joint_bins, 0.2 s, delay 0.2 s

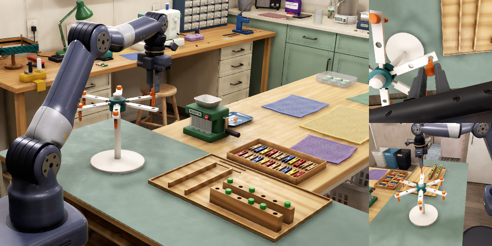R joints -12 45 40 0 95 1, 621 116 312, -1 0 -100, 18 -98 0, 17. Torso joints 581. Base. Camera -689 -1161 869, 71 61 -35, 66 -75 4

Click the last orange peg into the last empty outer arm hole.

128 128 135 128 121 128 18 128 128 128 128
